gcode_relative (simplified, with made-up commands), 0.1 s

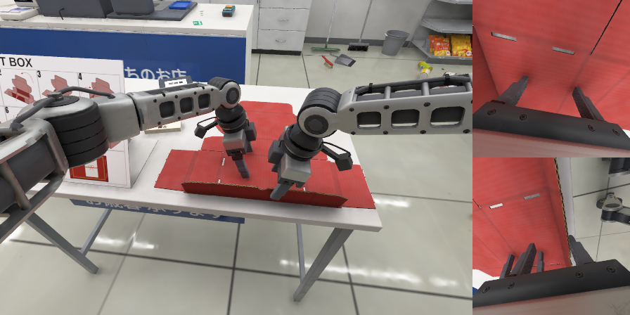R 457 -34 863, 11 21 -97, -99 -1 -12, 62. L 558 43 817, 0 -28 -96, 100 1 0, 89. Base. Head 8 45. Camera 117 11 1267, 70 10 -71, 14 -99 0

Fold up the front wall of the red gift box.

T1 G91 G1 X7.4 Y0.1 Z-4.1 A0.0 B-3.3 C0.1 S35.1
T2 G91 G1 X0.0 Y0.0 Z0.0 A0.0 B0.0 C0.0 S90.0
